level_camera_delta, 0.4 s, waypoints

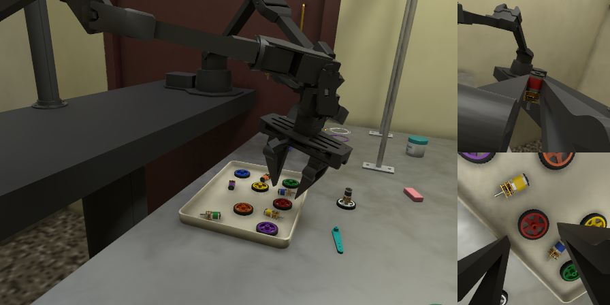R 112 250 515, -11 98 14, -74 -17 65, 44. L 94 80 722, -83 -18 -53, -54 -3 84, 11. Camera 296, 1 35 94, 100 -4 0

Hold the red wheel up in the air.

R500505501514426488499 L500500500500500500490
